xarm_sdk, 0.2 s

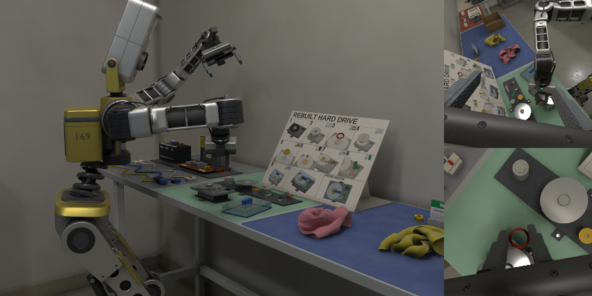R 411 76 896, 12 40 -91, 96 -29 0, 31. L 450 171 1258, 9 -84 -53, -91 15 -39, 110. Base. Camera -43 -1687 1259, 25 96 -16, 97 -25 0
right.set_servo_cartesian([411.0, 75.5, 895.7, 179.9, -24.5, 73.5])
right.set_gripper_position(237)
left.set_servo_cartesian([450.0, 170.6, 1257.9, -143.3, -48.8, -128.6])
left.set_gripper_position(850)
base.move(0.0, 0.0, 0.0)

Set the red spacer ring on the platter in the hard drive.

right.set_servo_cartesian([375.5, 44.6, 892.8, 179.8, -24.0, 66.0])
right.set_gripper_position(217)
left.set_servo_cartesian([450.1, 170.7, 1258.6, -143.4, -48.8, -128.6])
